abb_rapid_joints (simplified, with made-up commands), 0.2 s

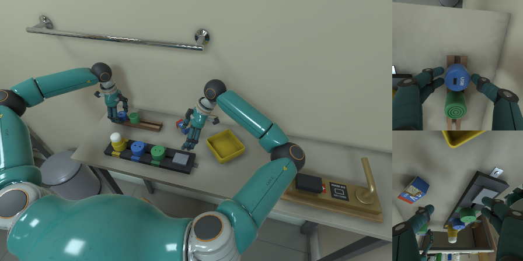R joints 93 60 -44 103 110 -89 -132, 465 -83 78, -14 45 -88, -95 -30 0, 89, tips 0 -54 146, 12 53 146, -12 53 147. L joints 124 69 -94 88 -74 81 38, 574 241 44, 6 0 -100, 99 -10 6, 50, tips 0 34 146, 12 -33 147, -12 -33 147. Torso joints 405. Base. Camera -41 -238 705, 65 14 -75, 18 -98 -4
T_ROB_R: MoveAbsJ [92.9,60.2,-44.0,103.3,109.6,-89.4,-131.6], v10, fine, tool0;
T_ROB_R: g_MoveTo 89.3;
T_ROB_R: Set_thumb [0.0,-53.6,145.8];
T_ROB_R: Set_index [11.5,52.7,146.4];
T_ROB_R: Set_middle [-11.5,52.9,147.1];
T_ROB_L: MoveAbsJ [123.7,69.2,-94.4,88.5,-74.1,80.9,37.7], v10, fine, tool0;
T_ROB_L: g_MoveTo 50.3;
T_ROB_L: Set_thumb [0.0,34.1,145.6];
T_ROB_L: Set_index [11.5,-33.2,146.5];
T_ROB_L: Set_middle [-11.5,-33.3,146.7];
Set_torso [404.7];
Set_base [0.0,0.0,0.0];

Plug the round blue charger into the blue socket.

T_ROB_R: g_MoveTo 89.6;
T_ROB_R: Set_thumb [0.0,-53.9,145.7];
T_ROB_R: Set_index [11.5,52.8,147.1];
T_ROB_R: Set_middle [-11.5,53.3,147.1];
T_ROB_L: g_MoveTo 44.7;
T_ROB_L: Set_thumb [0.0,29.1,145.6];
T_ROB_L: Set_index [11.5,-28.2,146.5];
T_ROB_L: Set_middle [-11.5,-28.3,146.7];
Set_base [-0.1,0.0,0.0];
